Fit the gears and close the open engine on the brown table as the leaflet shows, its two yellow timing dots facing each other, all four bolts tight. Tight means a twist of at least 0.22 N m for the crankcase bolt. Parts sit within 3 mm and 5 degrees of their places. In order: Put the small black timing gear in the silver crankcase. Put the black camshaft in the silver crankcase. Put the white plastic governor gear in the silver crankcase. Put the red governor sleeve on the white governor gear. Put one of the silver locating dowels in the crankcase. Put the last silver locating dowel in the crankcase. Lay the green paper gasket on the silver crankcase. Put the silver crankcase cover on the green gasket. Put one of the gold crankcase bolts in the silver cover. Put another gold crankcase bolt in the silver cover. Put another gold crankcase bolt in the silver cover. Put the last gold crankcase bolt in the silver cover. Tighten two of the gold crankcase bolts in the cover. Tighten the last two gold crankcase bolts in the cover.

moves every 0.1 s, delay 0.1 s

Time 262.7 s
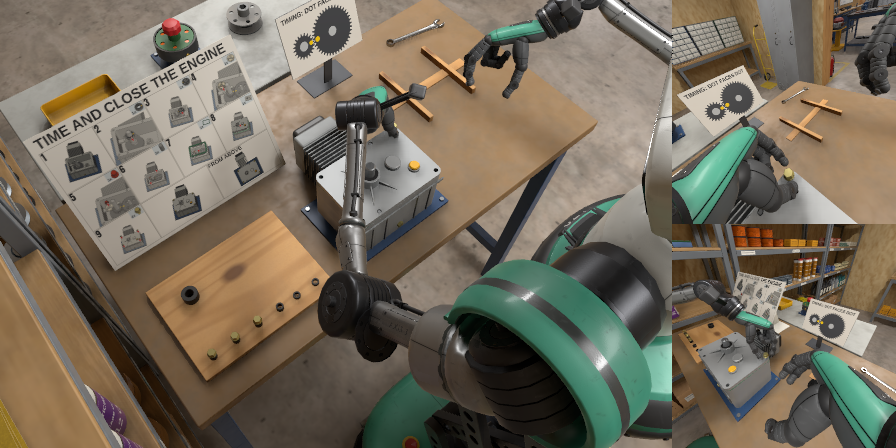C560 R576704446476582448409500542057t515511624i524582625m506583626r490540566l478539559e675681410 L531726438541591509518501402013t515472625i515433626m507456568r490458561l478460555e514692326

Lm500500505r500502503l501501504
L500498500r500500502l500500502
L500497500r500500501l500500501
L500494500
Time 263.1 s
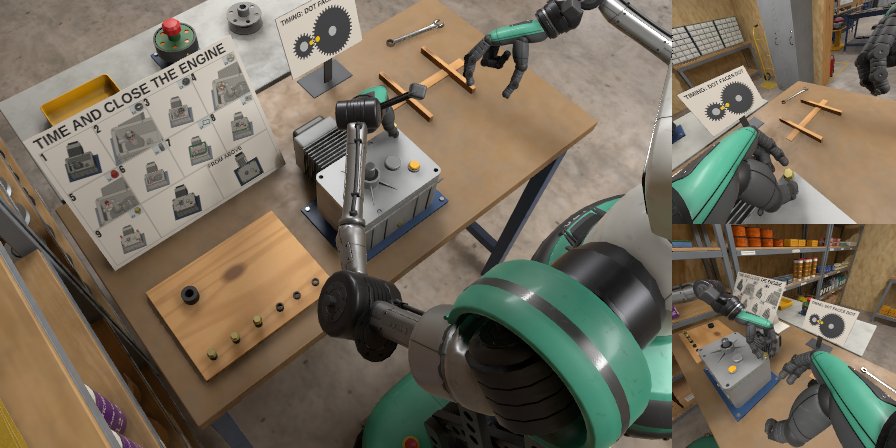C560 R576704446476582448409500542057t515511624i524582625m506583626r490540566l478539559e675681410 L531726438541591509518501402013t515473625i515433626m507457574r490460566l478461560e514692326

L500490499
L500486499
L500484500
L500486500
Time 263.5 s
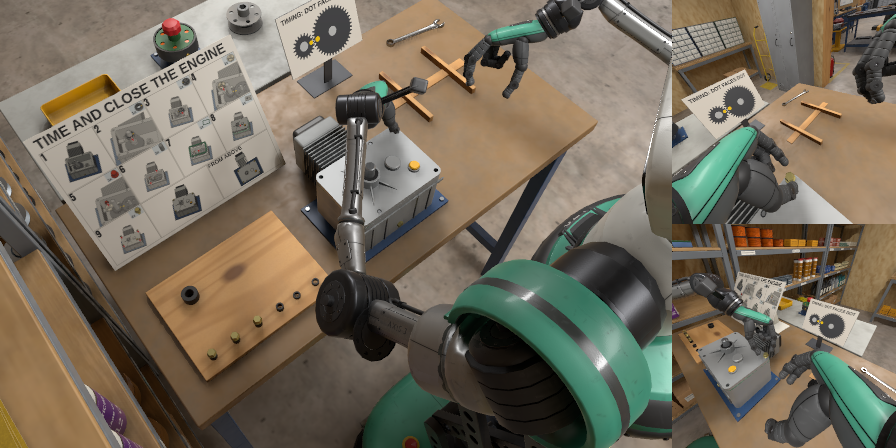C560 R576704446476582448409500542057t515511624i524582625m506583626r490540566l478539559e675681410 L531722438541591509518502402013t515473625i515433626m507457574r490460566l478461560e513691326

L500489500
hold
L500497500
hold
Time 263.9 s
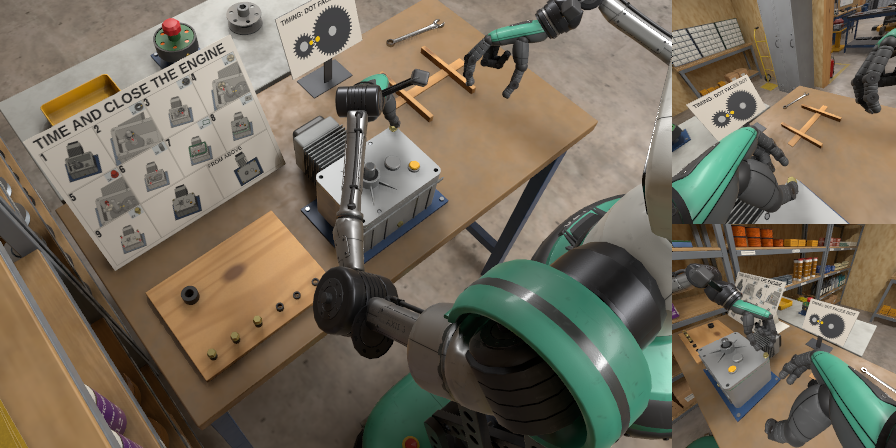C560 R576704446476582448409500542057t515511624i524582625m506583626r490540566l478539559e675681410 L531718438541591509518501402013t515473625i515433626m507457574r490460566l478461560e512690327

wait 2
L498495496501500500500t500501500
L494490491503500500500
L486485481506500501500
L480484471509500502500
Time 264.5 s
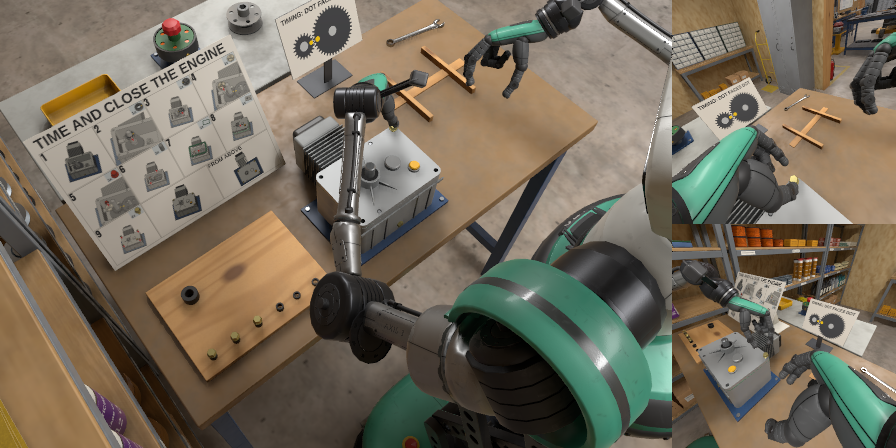C560 R576704446476582448409500542057t515511624i524582625m506583626r490540566l478539559e675681410 L529714435540591513518506402014t515474625i515433626m507457574r490460566l478461560e510691322

L473487462511500503500
L469493457512500504500
L468498455512500504500
L468500455511500505500
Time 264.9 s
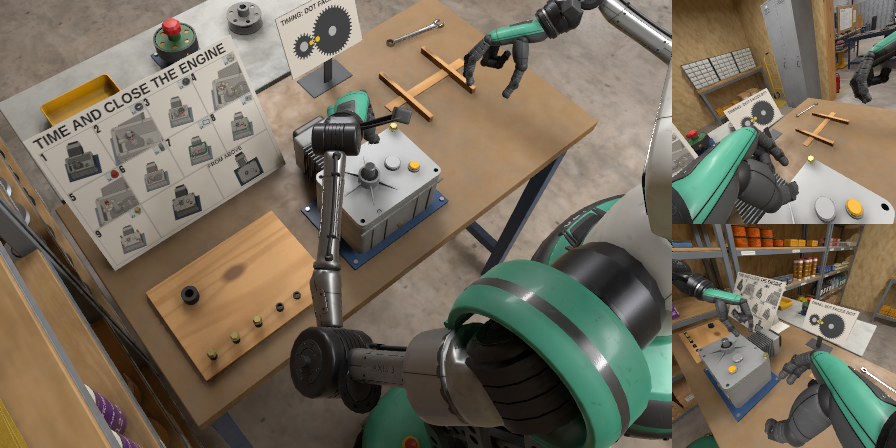C560 R576704446476582448409500542057t515511624i524582625m506583626r490540566l478539559e675681410 L517711419535590528518523404014t515474625i515433626m507457574r490460566l478461560e504695300

L467501454511500506500
L466501453511500507500
L466501452510500508500
L465501452508500508500
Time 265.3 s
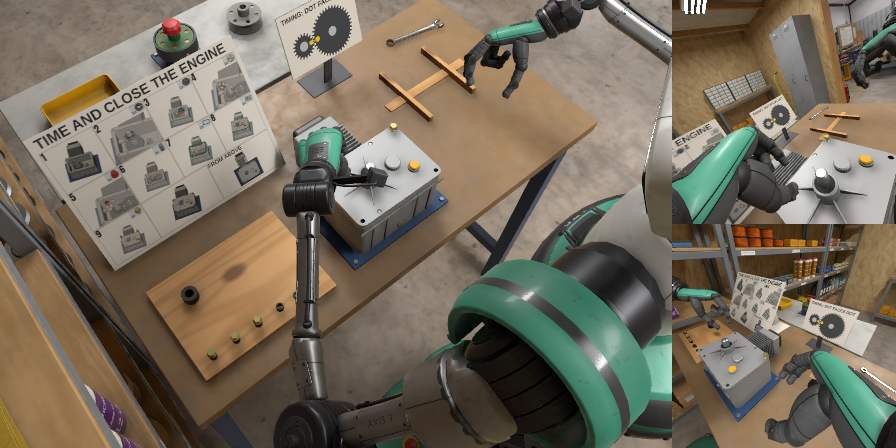C560 R576704446476582448409500542057t515511624i524582625m506583626r490540566l478539559e675681410 L504711400525588541515538409014t515474625i515433626m507457574r490460566l478461560e501691275

L465503453504500507500
L466506456499499504500
L467511459493499501500
L467517460489499498500
